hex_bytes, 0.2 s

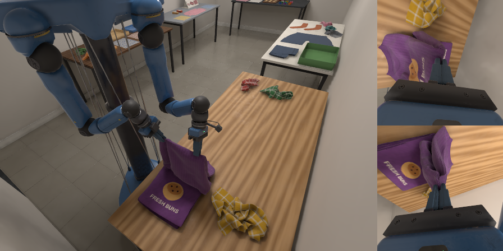R -156 692 647, 48 88 2, 45 -27 85, 6. L 13 692 554, -9 89 -44, -50 -42 -75, 4. Base. Camera 1798, -3 68 73, 100 4 0

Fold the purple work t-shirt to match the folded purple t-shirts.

80979681B8558577F4EF27FB84685E8777DE7FFFFF800800800
